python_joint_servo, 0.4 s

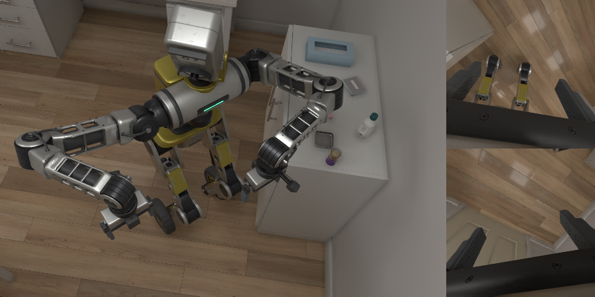R joints 27 106 -5 120 -66 102 -151, 287 -391 261, 0 0 -100, 0 100 0, 110. L joints 113 9 -90 85 112 -96 78, 403 -27 267, 0 0 -100, 0 -100 0, 110. Torso joints 371. Base. Camera 692 -449 1289, -39 34 -86, 57 82 7
right.servo_j([0.466, 1.842, -0.083, 2.102, -1.152, 1.776, -2.643])
right.gripper.move(0.110)
left.servo_j([1.971, 0.155, -1.565, 1.490, 1.960, -1.668, 1.356])
left.gripper.move(0.110)
torso.move(0.371)
base.move(0.000, 0.000, 0.000)

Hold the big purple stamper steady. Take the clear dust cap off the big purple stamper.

right.servo_j([0.464, 1.842, -0.080, 2.101, -1.153, 1.775, -2.643])
left.servo_j([1.971, 0.159, -1.564, 1.494, 1.961, -1.668, 1.357])
base.move(0.000, 0.000, 0.223)
